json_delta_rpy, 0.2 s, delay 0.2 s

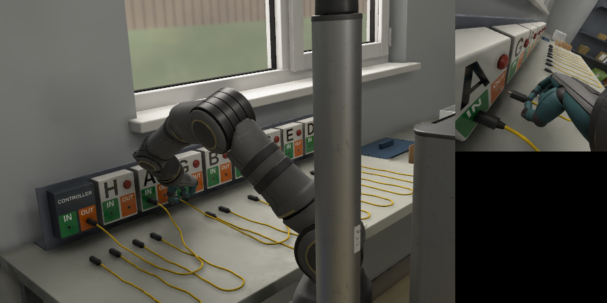R 584 -109 47, 41 -6 -91, -15 -99 0, 0, tips 15 29 91, 16 44 92, 6 38 52. Base. Camera -376 628 487, 70 -67 -25, -70 -71 -6

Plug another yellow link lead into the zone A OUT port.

{"arm": {"rotation": {"roll": -0.1, "pitch": 0.2, "yaw": -0.2}}}
